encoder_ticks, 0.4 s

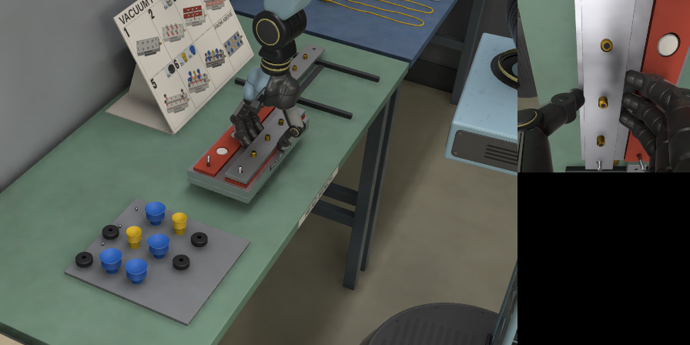R joints -17 40 -9 128 25 12 -9, 555 75 84, 3 -1 -100, 99 -10 3, 45, tips 0 -36 176, 30 32 178, 0 32 178, -30 32 178. Torso joints 661. Base. Camera 105 1472 1144, 25 -75 -62, -93 -35 5
1856,2500,1946,3506,2332,2182,1949,45,0,-36,176,30,32,178,0,32,178,-30,32,178,661,0,0,2048

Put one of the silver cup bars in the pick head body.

1858,2502,1949,3506,2332,2178,1948,44,0,-37,176,30,33,178,0,33,178,-30,33,178,661,0,0,2048
